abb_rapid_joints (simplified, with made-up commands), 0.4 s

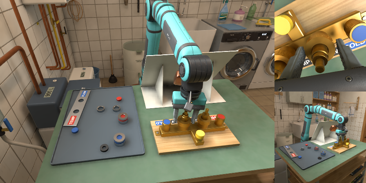R joints -1 9 94 0 77 -167, 743 17 913, 0 0 -100, -19 -98 0, 59. Base. Camera 1201 -222 1392, -81 10 -58, 12 99 0
MoveAbsJ [-1.5,8.7,94.4,0.0,76.7,-167.4], v10, fine, tool0;
g_MoveTo 58.7;
Set_base [0.0,0.0,0.0];

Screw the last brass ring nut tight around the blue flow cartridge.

MoveAbsJ [-1.5,8.8,94.4,0.0,76.8,-166.9], v10, fine, tool0;
g_MoveTo 41.7;
Set_base [0.1,-0.2,0.0];
